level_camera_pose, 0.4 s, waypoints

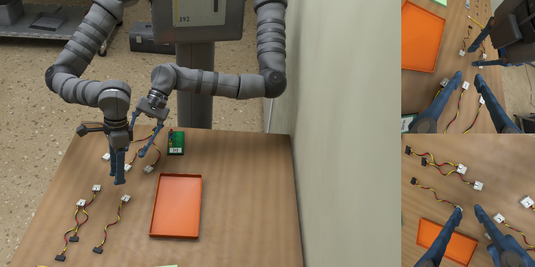R -233 908 927, -5 98 -19, -41 16 90, 33. L -192 887 1017, -38 67 -64, -91 -38 15, 33. Camera 971, 1 63 78, 100 -1 0
R442727482495598481459516590033 L452722504462567436409462515033

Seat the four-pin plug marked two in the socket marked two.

R445728473489596473412503547033 L433728518456554428414497550033
